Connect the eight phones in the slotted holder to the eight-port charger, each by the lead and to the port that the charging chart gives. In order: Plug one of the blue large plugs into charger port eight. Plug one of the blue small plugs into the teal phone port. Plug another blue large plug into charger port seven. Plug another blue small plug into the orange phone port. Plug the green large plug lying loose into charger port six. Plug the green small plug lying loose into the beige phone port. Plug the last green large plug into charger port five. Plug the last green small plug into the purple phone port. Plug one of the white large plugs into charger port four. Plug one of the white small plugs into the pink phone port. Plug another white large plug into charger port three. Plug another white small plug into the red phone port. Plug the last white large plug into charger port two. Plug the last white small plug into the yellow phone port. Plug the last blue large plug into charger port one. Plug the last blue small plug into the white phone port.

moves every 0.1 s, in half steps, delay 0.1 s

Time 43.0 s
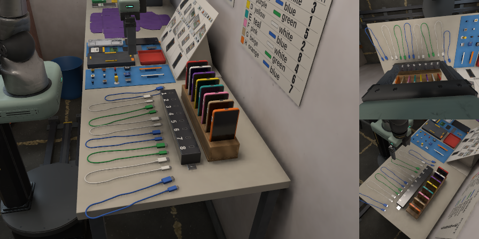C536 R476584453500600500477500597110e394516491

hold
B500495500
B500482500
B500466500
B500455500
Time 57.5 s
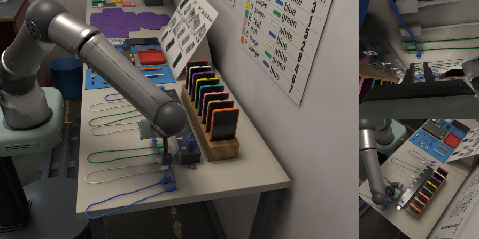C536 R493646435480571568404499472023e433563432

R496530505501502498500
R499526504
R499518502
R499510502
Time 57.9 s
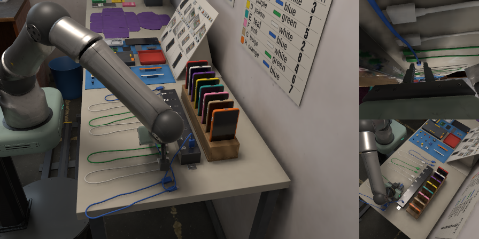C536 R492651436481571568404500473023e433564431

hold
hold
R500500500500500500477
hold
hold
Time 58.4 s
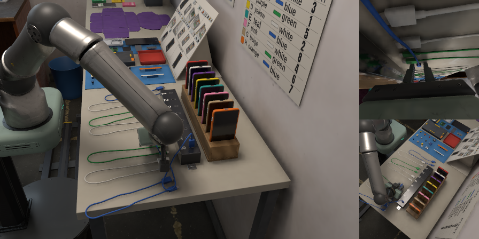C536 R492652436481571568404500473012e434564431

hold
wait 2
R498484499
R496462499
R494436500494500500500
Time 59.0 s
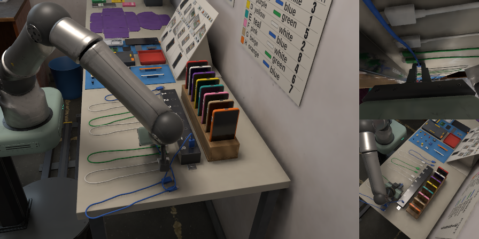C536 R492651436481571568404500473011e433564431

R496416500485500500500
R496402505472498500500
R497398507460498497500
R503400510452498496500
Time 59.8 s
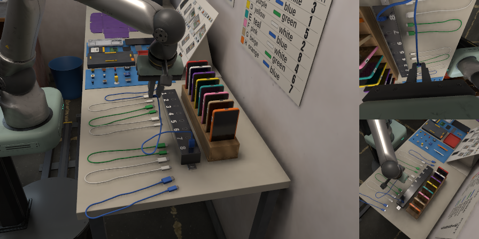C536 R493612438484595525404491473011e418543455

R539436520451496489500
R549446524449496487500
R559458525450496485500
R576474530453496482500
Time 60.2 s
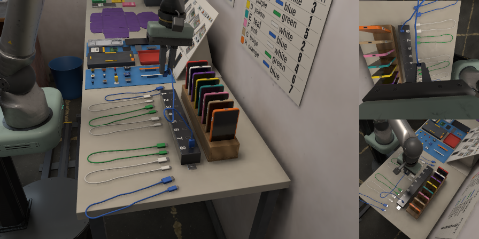C536 R502598443492599487404489475011e417540466

R590490533455498478500
R599508537458498477500
R599520537459496478500
R584540527469498481500
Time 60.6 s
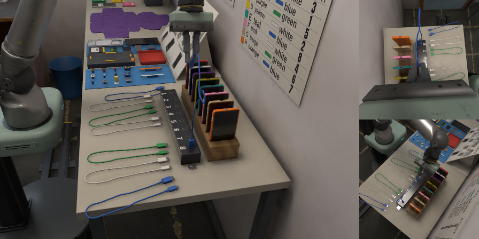C536 R520595450507589454403495476011e426544474

R562554518478498485500
R534552507487498490500
R510540502
R501522498
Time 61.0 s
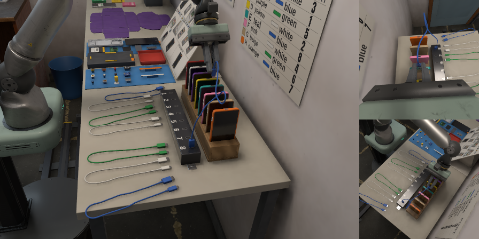C536 R535604454517577439403502475011e435550480

hold
R498502499
hold
hold
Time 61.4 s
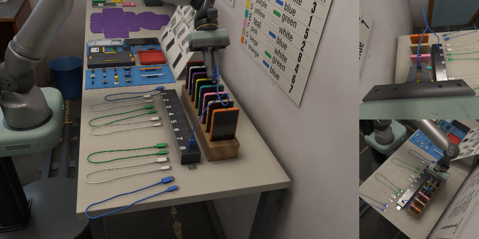C536 R535607454518577439403502474011e435550480

hold
R497506501498500499500
R494512504
R497512503498500499500
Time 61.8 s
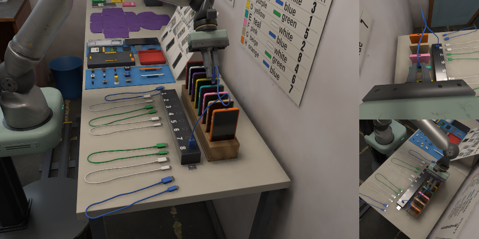C536 R534608455518577438403502474011e435549480

R499510502
R500512500
R500514500
R500516500
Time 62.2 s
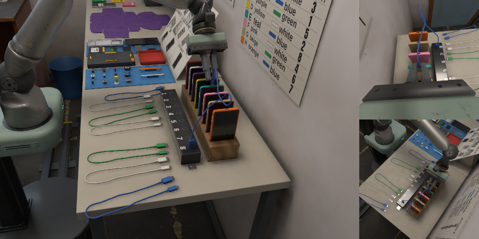C536 R534610455518576438403502474011e435549481

R500520500
R500518500
hold
hold
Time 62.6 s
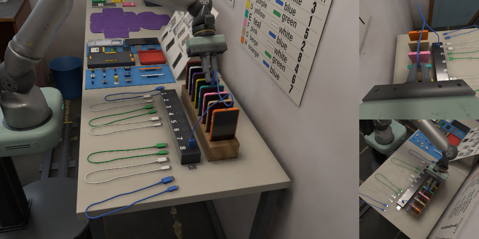C536 R534611455519576437403503474011e435550481

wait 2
R500506500
R500502500501500503514
R500500500501500503508
R499496502
R496484511
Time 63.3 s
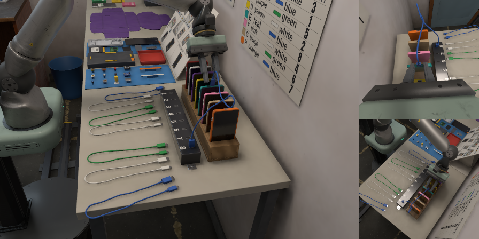C536 R534611455518576438403501474019e435550481

R493468523
R487442527
R479422520501502498500
R461414500508508497500
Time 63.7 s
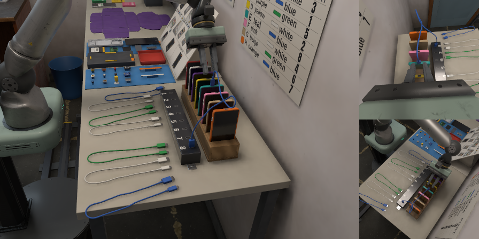C536 R532604459518576438403501474019e433548482

R442424477519514495505
R426456447530522490500
R416488430539528489504
R412504422543530489500
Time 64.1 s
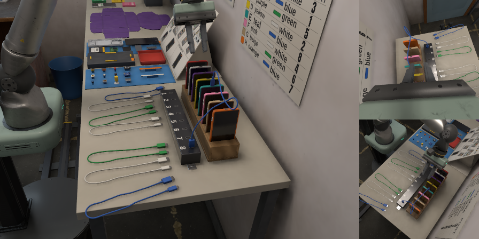C536 R520589454516583447402509485024e421541478

R411504420544532487500
R411504420541532488500
R417506422541532488500
R429516423542532486500
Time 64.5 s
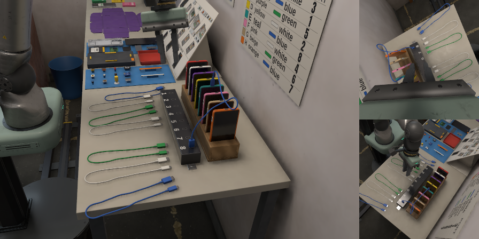C536 R501590437515595472403519514023e403534472

R445528420542532486506
R466546422540534486500
R486560426539536483496
R506574429537536482500
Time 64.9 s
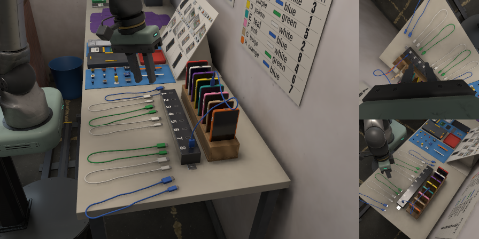C536 R488596420522598499413521544029e398533467

R519582430536538484500
R525586430537538482500
R525588432535538482500
R524594439535536482500
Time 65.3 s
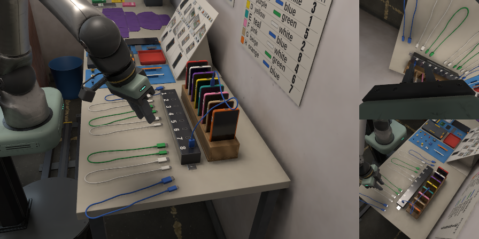C536 R491614404537591518432514572025e406538455

R524600449533534481500
R524598471526528484500
R524586494518520488500
R527560508509512493500
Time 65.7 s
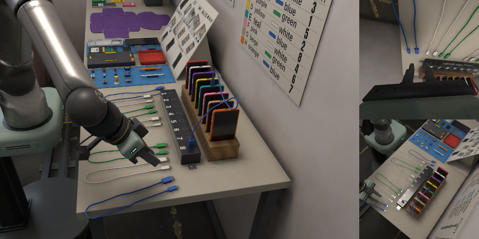C536 R496635393554580527454502589025e414546440

R524532510
R517514511
hold
hold
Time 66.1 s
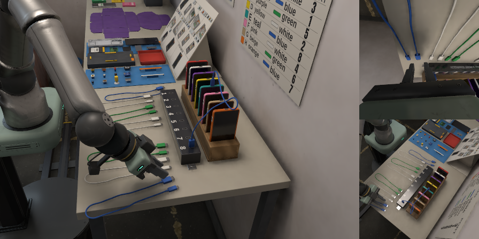C536 R501644394558577527458500591025e417550436

hold
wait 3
R504510501500498500500
R509522506500496500500
R510530506500496500500
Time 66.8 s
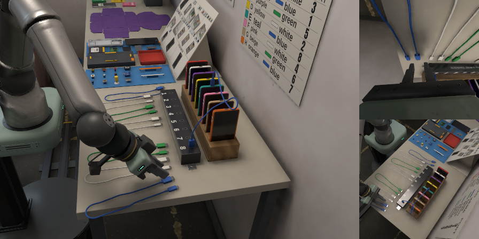C536 R502645395558577527458500591025e418550436

R509528506500496500500
R506524502
R502518501
hold
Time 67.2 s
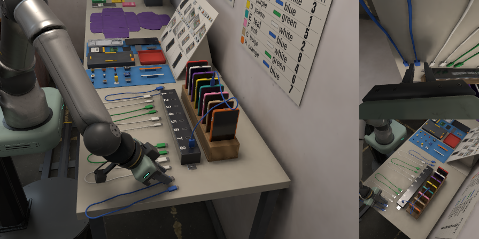C536 R503651396557577529455500589025e420553433

hold
R500500500
R500500500500500500475
hold
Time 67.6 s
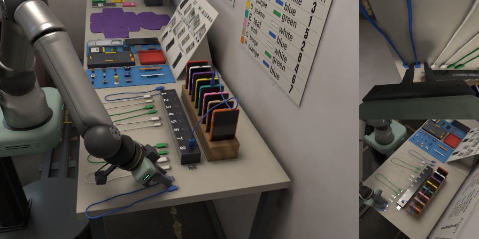C536 R503652396557577529455500589025e420553433

hold
hold
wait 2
R494482498496496500500
R486462499490494503500
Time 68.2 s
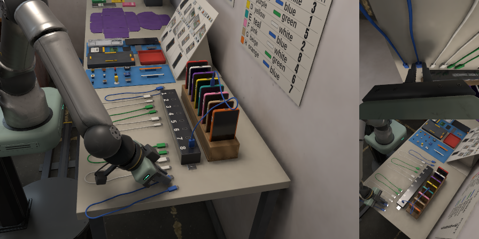C536 R503652396557577529455500589015e420553433

R474436501479486509500
R465418501469478514500
R462408504462474515500
R459406505458474518500
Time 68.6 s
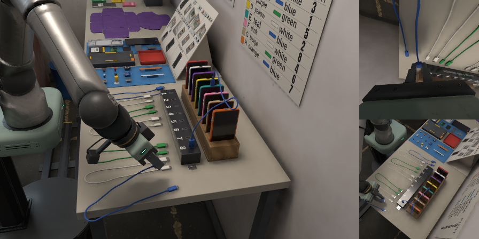C536 R497636396548585520444512582015e416546442

R458404507457472517500
R460404508457472517500
R463412513457472517500
R469424524456472519500
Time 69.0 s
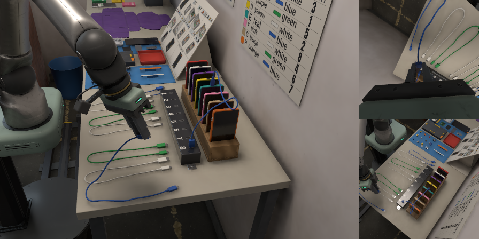C536 R488616398535594500426528561015e406537456

R476444540456472519500
R484468558458472518500
R494492575458472518500
R500510586457472517500
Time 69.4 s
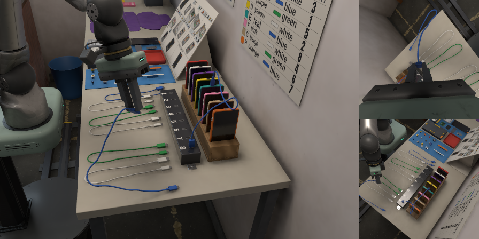C536 R483605408524594475411532533015e395533468

R505518592457472517500
R506520593457472517500
R516530584457472517500
R527540567459474516500
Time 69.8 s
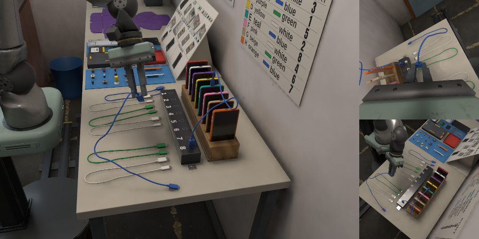C536 R485609428521584450403526503015e389531475

R550556532464476516500
R572568498467478513500
R585576475472482511500
R582574466477484508500
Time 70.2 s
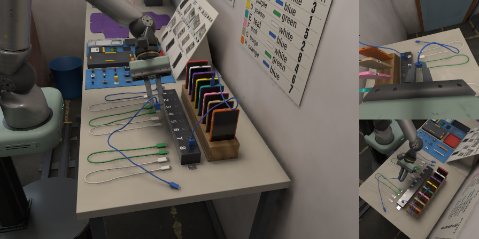C536 R497623433522570432403512481015e403534476

R576560472483488506500
R569544484488492504500
R555528496
R540514503498498499500
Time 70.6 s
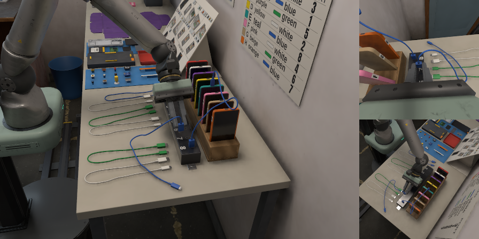C536 R513635429524563426404505472015e425543475

R520502504
R506500500
hold
hold
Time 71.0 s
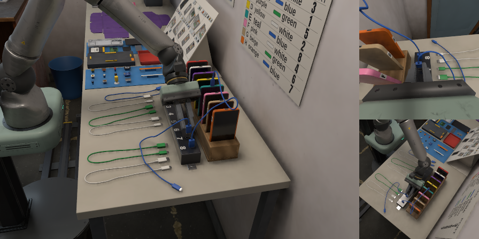C536 R517636429525563426404505472015e430546475

hold
hold
hold
R498508499
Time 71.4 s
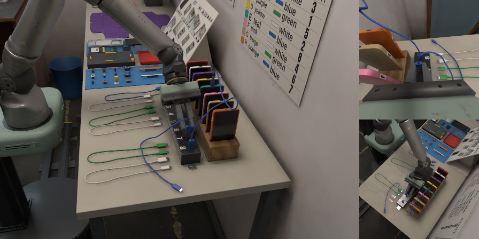C536 R517636429525563426404505472015e429546475

R497514501
R499516502
R499514502
R500514500
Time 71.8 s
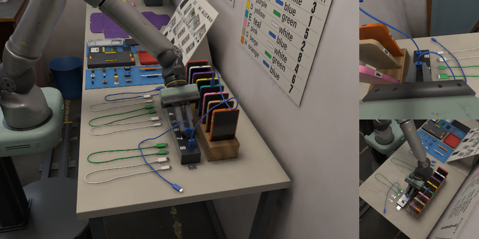C536 R517639429525563426404505472015e430546475

R500516500
R498522499
R498526499
hold
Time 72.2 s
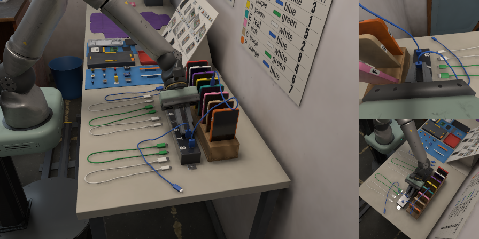C536 R517641429526561425404506472015e432547476

hold
hold
hold
hold
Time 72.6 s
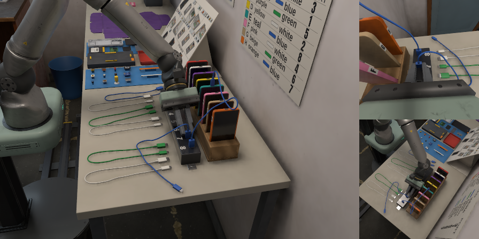C536 R517641429526561425404506472015e432548476

hold
hold
hold
hold
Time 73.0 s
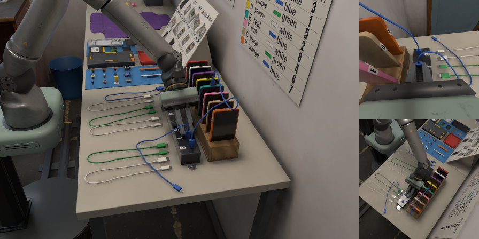C536 R517641429526561425404506472015e432548476

hold
R498508499
R498500499
R498498499
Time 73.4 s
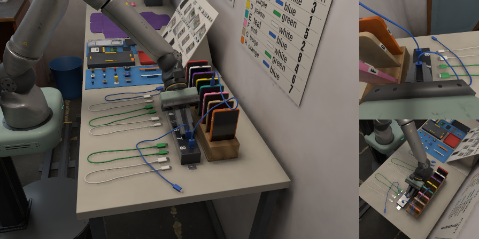C536 R517641429525562426404505472015e432548476

R497498501502500501515
R497498501500500500508
R499496502
R495488513
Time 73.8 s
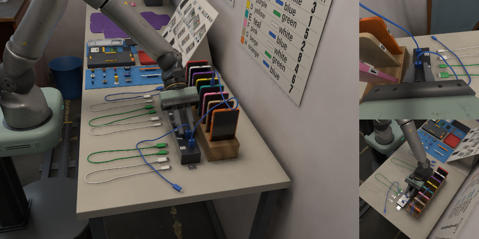C536 R517641430525563426404505472023e432547476

R489476528
R484458547
R480446561
R471430568503504499500
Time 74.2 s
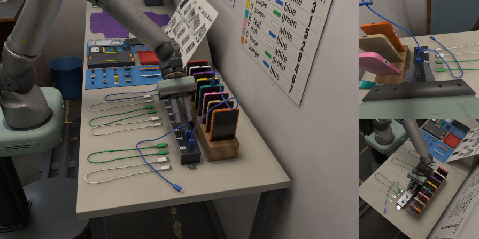C536 R514634438525563426404505471023e427544478

R462422563504508495500
R445436526510520485500
R432460482518532475500
R428476454523538470500
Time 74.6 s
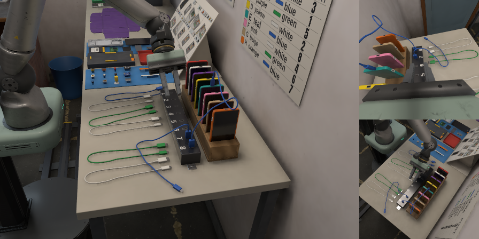C536 R504619447523565428403515482023e414538480

R430482449523540468500
R441488447523540468500
R456492444523538468500
R477498444523538468500
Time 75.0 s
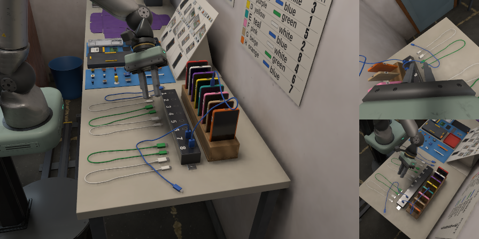C536 R490615435519572433409539516023e399533478

R492500443522538466500
R505504444520536465500
R511506444520536465500
R516506444521536468500
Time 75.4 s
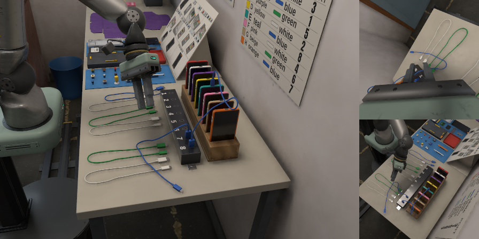C536 R489616423521577440431555547023e396532475

R516506444521536468500
R513506445520536465500
R513506445520536465500
R513506445520536465500
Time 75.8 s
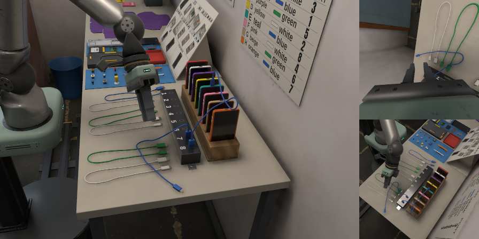C536 R492617410526580447463559572023e399533472

R514508443520536465500
R512506442520536465500
R512508442520536465500
R513512449521534463500
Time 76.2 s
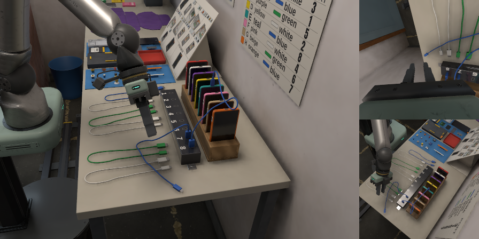C536 R495619396534580451506550587023e404535467

R516522459521534463500
R518534475521534463500
R523546492521534463500
R524554505523534464500
